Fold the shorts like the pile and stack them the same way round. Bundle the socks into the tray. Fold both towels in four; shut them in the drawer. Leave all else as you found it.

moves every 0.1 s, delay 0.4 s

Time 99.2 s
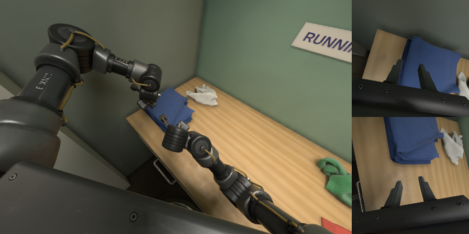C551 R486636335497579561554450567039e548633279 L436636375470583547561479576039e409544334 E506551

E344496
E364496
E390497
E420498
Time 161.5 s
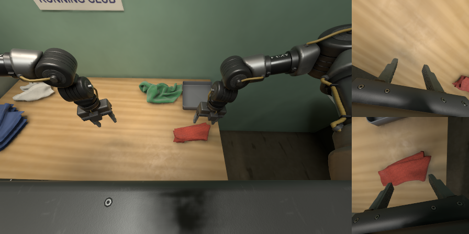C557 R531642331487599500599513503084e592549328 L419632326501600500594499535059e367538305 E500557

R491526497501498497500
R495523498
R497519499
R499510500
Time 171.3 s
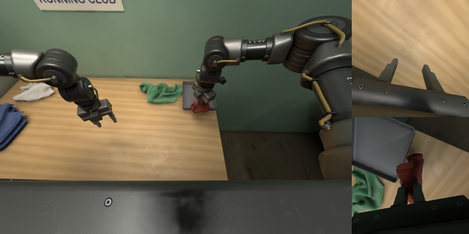C557 R531635359500599515553513416013e584545330 L419632326501600500594499535059e367539305 E500557

R504500524507510503500e500499500
R503499525508509502500e499500500
R503500524508509502500
R503500523508509503500
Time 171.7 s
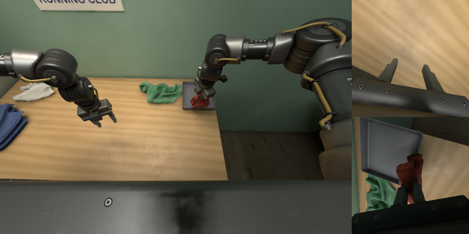C557 R532634368499597525542523412013e585546330 L419632326501600500594499535059e367539305 E500557

R503501523508509503500
R504501524508509503500
R503501524507509503500
R502501524507508503500
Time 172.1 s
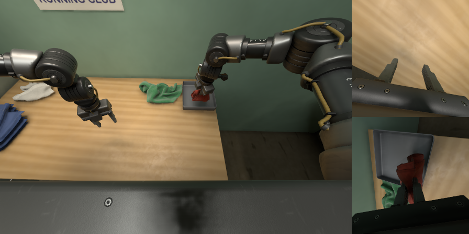C557 R533634378500594535530533411013e585547330 L419632326501600500594499535059e367539305 E500557

R502502526507507503500
R503503528508506503500
R503505529508505503500
R502506530507505503500
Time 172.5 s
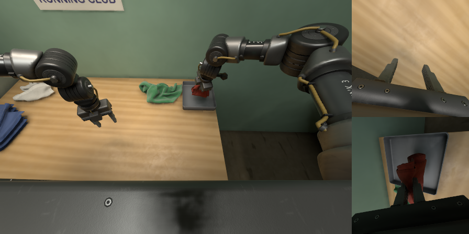C557 R535634388501590544518543411013e584549331 L419632326501600500594499535059e367539305 E500557

R502507529507505503500
R502508527507505503500e492510501
R502509523508505503500e495509501
R501510520508505503500
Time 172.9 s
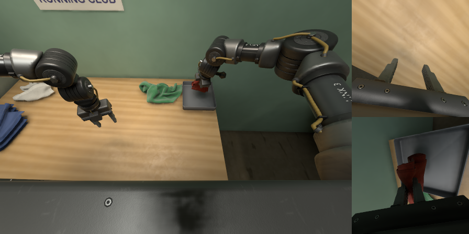C557 R536635400501585552510552415013e582553331 L419632326501600500594499535059e367539305 E500557

R501512514507505503500
R500512509506504503500
R500517503505502502500
R500522498503501501500
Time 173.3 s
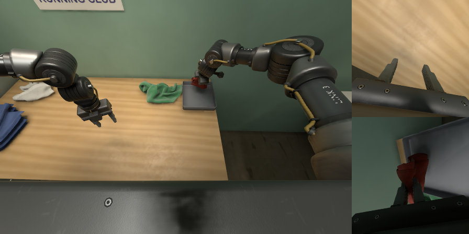C557 R536638410502580560502560420013e579557331 L419631326501600500594499535059e367538305 E500557

R500524495
R500524494502500500500
R500522491
R500521487
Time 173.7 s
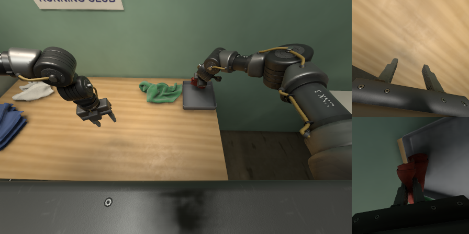C557 R536644412502576565498565424013e578563331 L419631326501600500594499535059e367538305 E500557

R500518484501500501500
R500517481
R499513482
R499509486501501500500
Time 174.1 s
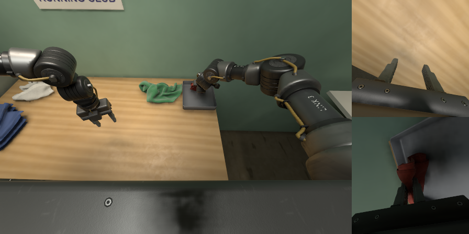C557 R536653408502575566498566425013e579569330 L419631326501600500594499535059e367538305 E500557

R500505492e500500499
hold
hold
hold
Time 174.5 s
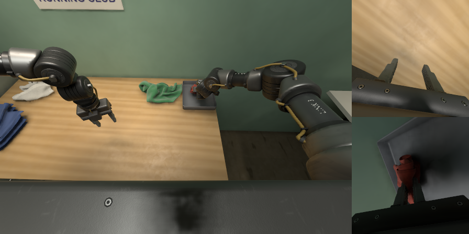C557 R536658402502574567497567426013e582572329 L419631326501600500594499535059e367538305 E500557

hold
hold
R500498503500500500517
R500495506500500500530
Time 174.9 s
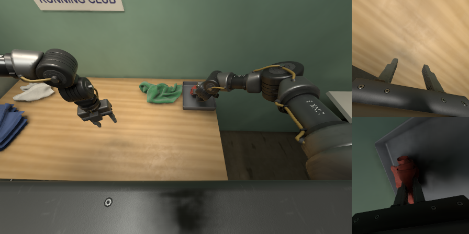C557 R536660401502574567497567426013e582573329 L419632326501600500594499535059e367539305 E500557

R500491505
R500489500
R501488490
R500489482
R500490477
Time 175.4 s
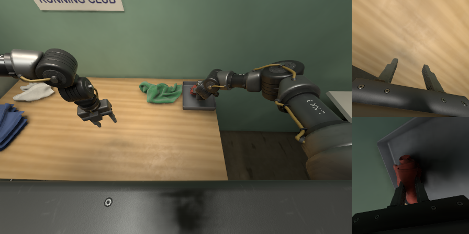C557 R536658403502574567498567426036e581571329 L419632326501600500594499535059e367539305 E500557

R499490477500499500503
R499489479498499499500
R499487481496498499504e505486501
R499486483495498498500
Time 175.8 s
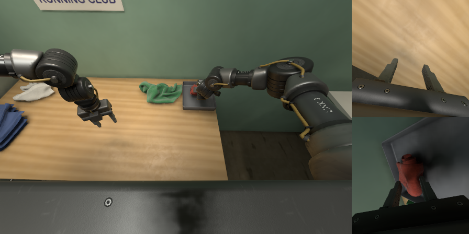C557 R536653397502574567497567426043e586569329 L419632326501600500594499535059e367539305 E500557

R499485484495498498500
R497485484494498498500
R497485484494497498504
R497485484494497498500
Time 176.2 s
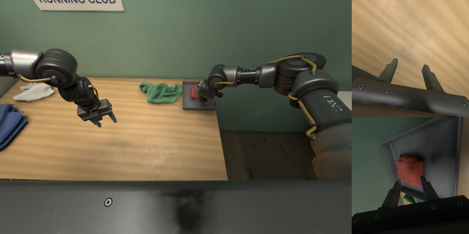C557 R536647388501577564500564423047e589564329 L419632326501600500594499535059e367539305 E500557

R498486483494497497500
R498487482494495497500
R497488482494493496503
R497489482494492496500
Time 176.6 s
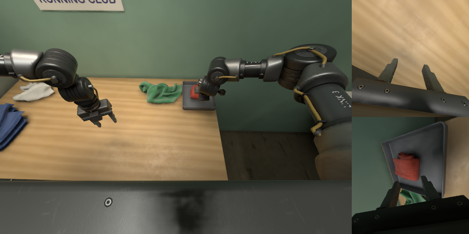C557 R535641382501581558505558419051e589558329 L419632326501600500594499535059e367539305 E500557

R496489482493492496500
R496490481493492496500e496483501
R496489481494492496504e495480501
R496490480494492496500e493478501
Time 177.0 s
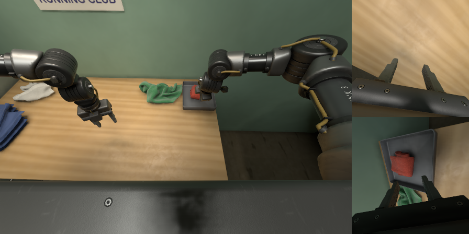C557 R533635375501586552515551415054e589553329 L419632326501600500594499535059e367539305 E500557

R496490479493493496500e494477500
R496492479493493496500e491477500
R496492480494493496500e492475499
R496494483495493497500e492480499
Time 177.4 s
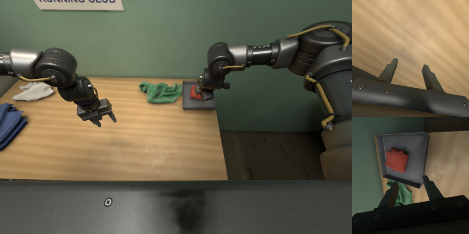C557 R532631367500590544527542413058e587546330 L419632326501600500594499535059e367539305 E500557

R498496488496495498503
R499498493
hold
hold
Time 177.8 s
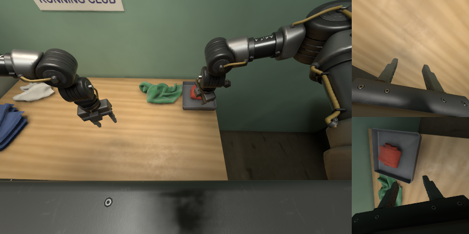C557 R530627359501593536537534414058e584536329 L419632326501600500594499535059e367539305 E500557

hold
hold
hold
hold
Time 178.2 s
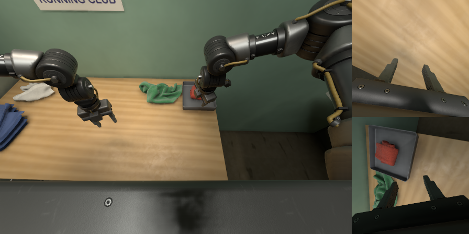C557 R530626357501594535539532414061e583535329 L419632326501600500594499535059e367539305 E500557

R501501500 B500500504
B501500513
B502500527
B504500541
R497501500 B505500553
L498501500 B506500563
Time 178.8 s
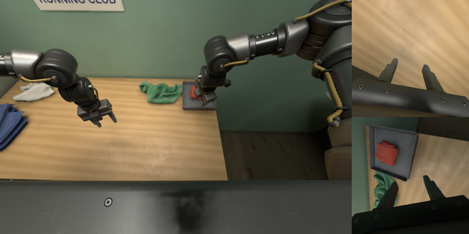C557 R530626357501594535539532414061e583535330 L419632326501600500594500535059e367539304 E500557

L498501499 B506500571
R499500500 B506500576
B507500580
B507500578
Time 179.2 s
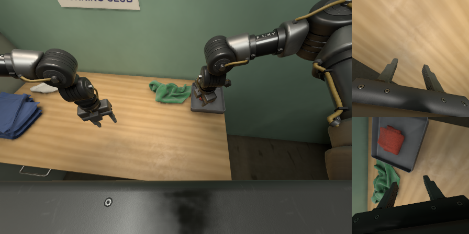C557 R530627357500594535539532414061e581536332 L419632326501600500594500535059e365539302 E500557

B507500577
B506500571
B505500563
B504500552
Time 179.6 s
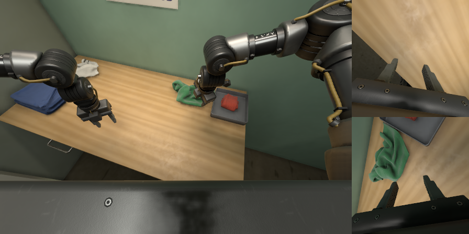C557 R529626358501594535539532414061e580535332 L419632325501600500594499535059e365539301 E500557

R502501499 B504500540
L502500500 B503500527
hold
R503501500 L503501502
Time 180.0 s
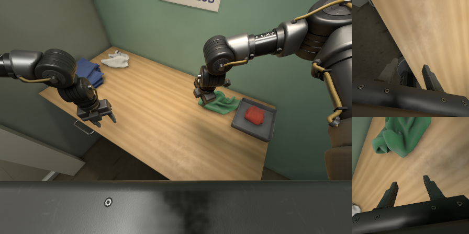C557 R530626357501594534539531414061e582535331 L419632325501600500594499535059e366539302 E500557

hold
R501500499500500500500
hold
R499501500
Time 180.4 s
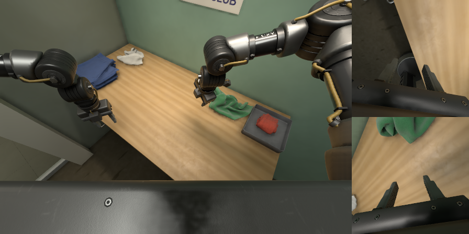C557 R530627357501594535539531414061e584536329 L419632325501600500594499535059e368539305 E500557

hold
hold
hold
R508501498499502500500
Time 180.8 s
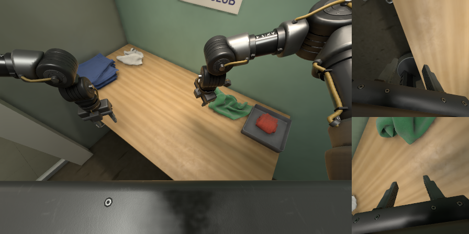C557 R530626357501594534539531414061e583535329 L419632326501600500594499535059e367539305 E500557

R516501495498504500500
R526501493496507501500
R533502492495510501500
R538502493495511501500
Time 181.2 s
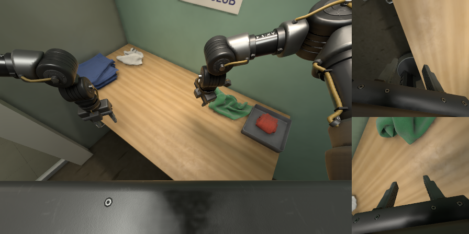C557 R530626357501594534539531414061e584536329 L419632326501600500594499535059e367539305 E500557

R538502494495510500500
R537503495494510500500
R536503497494511500500e525499489
R535504498495511501500e525499488
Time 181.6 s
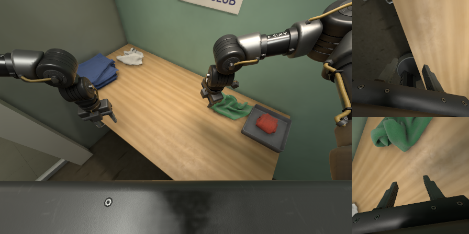C557 R541627355503596529529527408061e595536326 L419632326501600500594499535059e368539305 E500557

R535504500495511501500
R534504501495510500500
R534504502495510500500
R532505504495511501500
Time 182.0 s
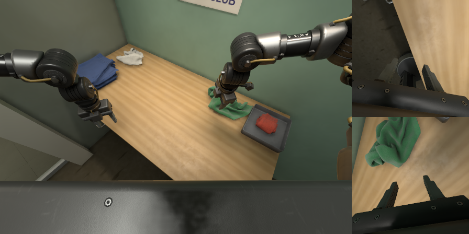C557 R556627353507598521515520403061e606536321 L419632326501600500594499535059e367539305 E500557

R532505506496513502497
R531505507497513502500
R532506508498514502496
R532507510499514502500
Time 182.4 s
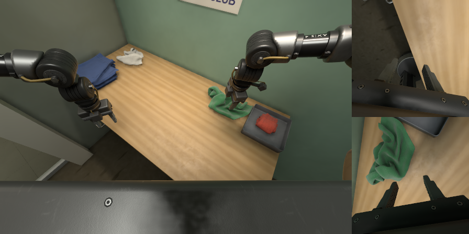C557 R570629353508599513500513401061e614537317 L419632326501600500594499535059e367539305 E500557

R532508511499514503500e510504493
R532508512498514503500
R531508514498514503497
R531510515498514502500
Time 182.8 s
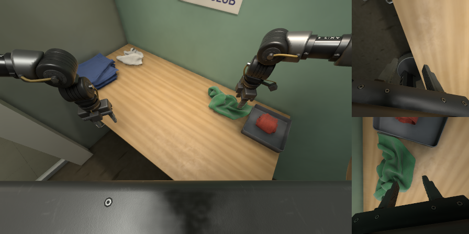C557 R583631356507600507481508402056e620540313 L419632326501600500594499535059e367539305 E500557

R531510517499514502500
R530511518499513502500
R529511519499513502497
R524509517499511502500
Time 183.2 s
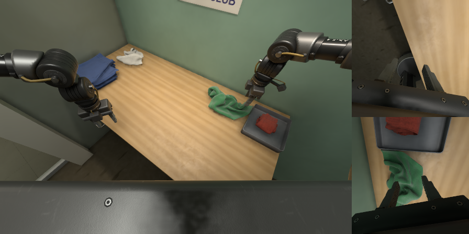C557 R596634362504600503462505408053e623543312 L419632326501600500594499535059e367539305 E500557

R517507512499508501500
R509504507
R503502502500502500500
R500500500
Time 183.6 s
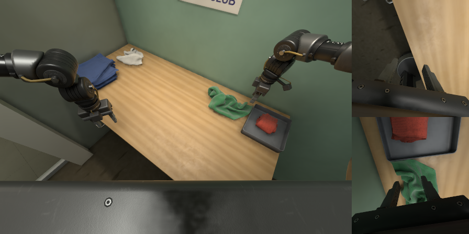C557 R608638369501600501445501416050e620547314 L419632326501600500594499535059e367539305 E500557

hold
hold
R500502500
R501504501
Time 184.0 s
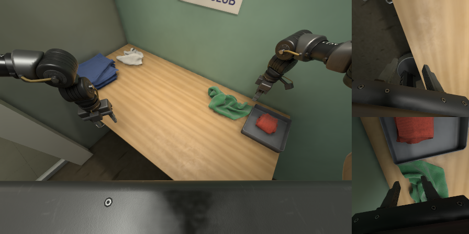C557 R611639371500600500441500420050e619548315 L419633326501600500594499535059e367539305 E500557

R501506501
R501507501500500500496
R501507501
R502507501
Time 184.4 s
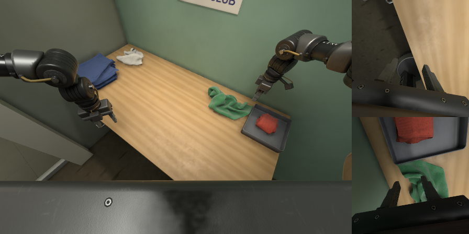C557 R611640372500600500440500420050e619548315 L419632326501600500594499535059e367539305 E500557

R502507501
R501507501
R501507501
R501506501
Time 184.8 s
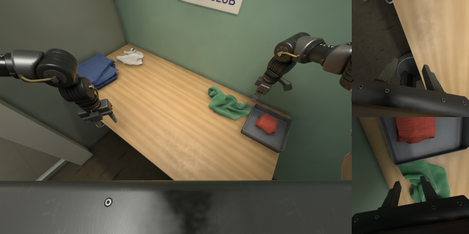C557 R612642372500600500441500420046e618550315 L419632326501600500594499535059e367539305 E500557

R502506501500500500497
R501507501
R501507501
R501507501
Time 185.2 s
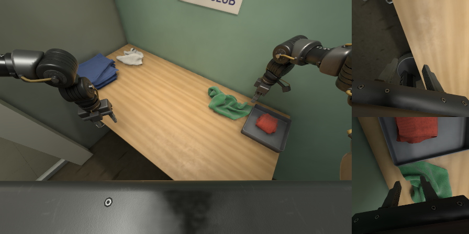C557 R612645372500600500440500420046e617552316 L419632326501600500594499535059e367539305 E500557

R501507501
R501507501
R501506501
R501506500500500500497
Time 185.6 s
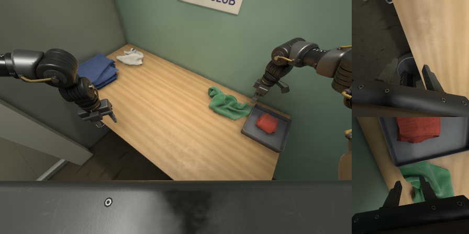C557 R613647373500600500441500420043e616553317 L419632326501600500594499535059e367539305 E500557

R501507500
R500507500
R500507500
R501507500
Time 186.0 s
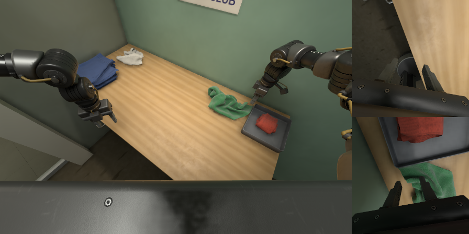C557 R613649373500600500441500420041e616555317 L419632326501600500594499535059e367539305 E500557

R501507500
R501507501
R500507501
R500507500
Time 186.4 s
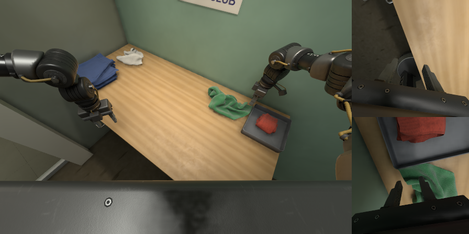C557 R614652373500600500441500420040e615557317 L419632326501600500594499535059e367539305 E500557

R500507500
R501507500
R501507500
R500507499
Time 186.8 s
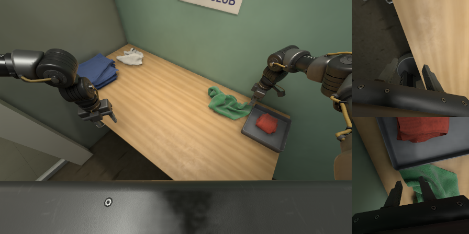C557 R614654374500600500441500420040e614559318 L419632326501600500594499535059e367539305 E500557

R500507500
R500507500
R500507500
R500507500
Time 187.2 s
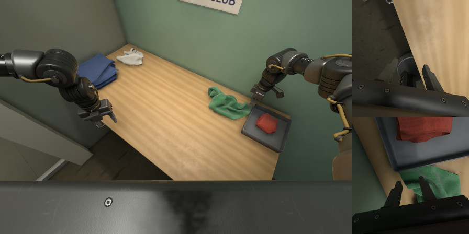C557 R614657374500600500441500420040e613560318 L419632326501600500594499535059e367539305 E500557

R500506500
R501507500
R501507500
R500507500
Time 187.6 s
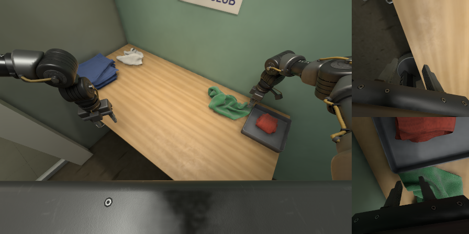C557 R614659374500600500441500420040e612562318 L419632326501600500594499535059e367539305 E500557

R500507500
R500507500
R500507500
R500506499
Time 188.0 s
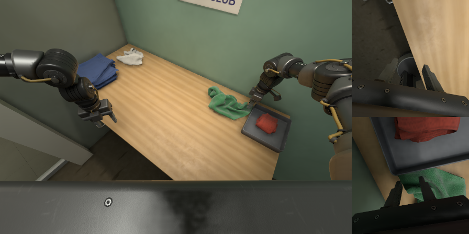C557 R614662374500600500441500420040e611564319 L419632326501600500594499535059e367539305 E500557

R500504499
hold
hold
hold
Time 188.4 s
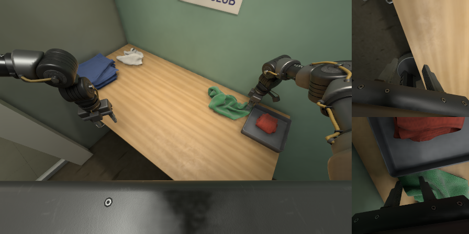C557 R614664374500600500441500420040e611566319 L419632326501600500594499535059e367539305 E500557

R500503500
R499506499
R499509498
R499510498
R499508499
R500506500
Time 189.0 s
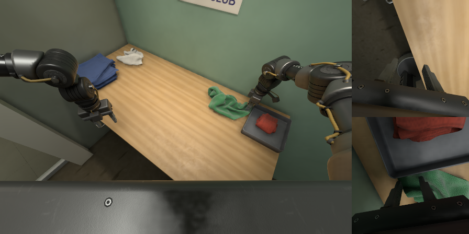C557 R614665374500600500441500420040e610567319 L419632326501600500594499535059e367539305 E500557

R500504500
R500504500
hold
hold
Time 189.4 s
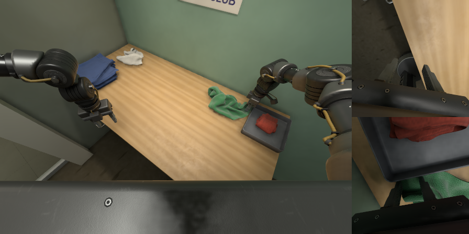C557 R614668373500600500441500420040e610569319 L419632326501600500594499535059e367539305 E500557

hold
R500504500500500500493
R500504499
R499504498500500500490
R499504497
R498504497500500500492
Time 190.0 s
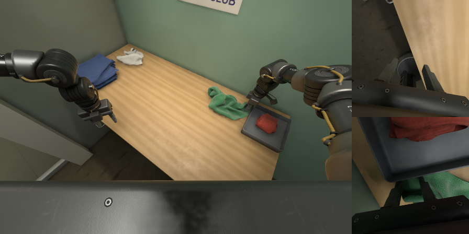C557 R614668373500600500441500420040e610569319 L419633326501600500594499535059e368539306 E500557

R498504497
R498504497500499500495
R498504497
R498504497500500500494
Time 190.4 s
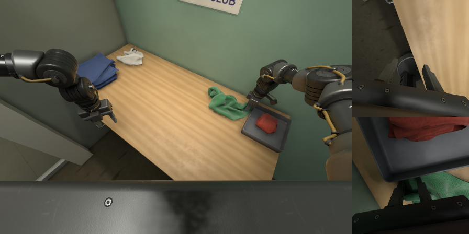C557 R614668373500600500441500420023e611568319 L419633326501600500594499535059e368539305 E500557

R498504496
R498504496499500500497
R498504496
R498504497
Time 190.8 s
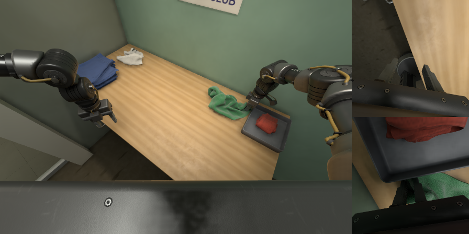C557 R613668372500600500441500419011e612568318 L419632326501600500594499535059e368539305 E500557

R498504497
R498504496
hold
hold
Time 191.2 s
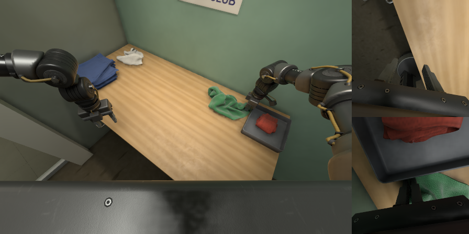C557 R612668371500600500441500419007e613568318 L419632326501600500594499535059e368539305 E500557

hold
hold
hold
hold
